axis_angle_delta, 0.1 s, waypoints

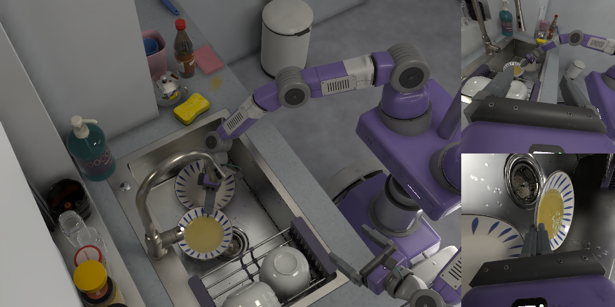R 657 -242 78, 50 56 -65, 40 52 76, 5. L 498 182 478, 13 -94 -33, -99 -15 4, 94. Camera 956 456 1634, -25 -46 -85, -86 51 -2

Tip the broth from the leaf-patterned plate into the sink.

right position: -0.5 -1.4 0.7; rotation: -0.64 -0.39 0.67 6.9; gripper: 0.0
left position: 0.0 0.0 0.0
